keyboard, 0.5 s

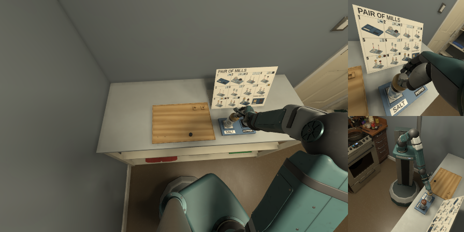R 387 702 387, -23 93 28, 75 -1 66, 19, tips 15 29 125, 24 62 125, 6 63 126. Base. Head 62 62. Camera 885, 0 88 47, 100 0 0

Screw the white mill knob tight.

> d1 i4 e5 j3 x15 thumb 0 -1 0
